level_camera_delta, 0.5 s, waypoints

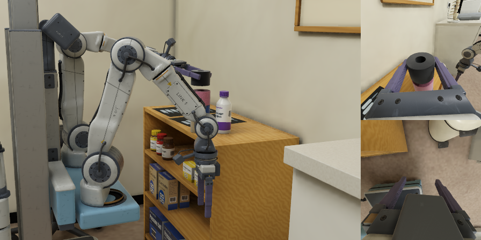R 77 525 1232, 0 100 0, 18 0 -98, 80. L 80 177 1570, 82 22 -53, -55 0 -84, 66. Camera 580, 0 21 98, 100 -1 0

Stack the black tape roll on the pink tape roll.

R500500500 L501517500500500500490
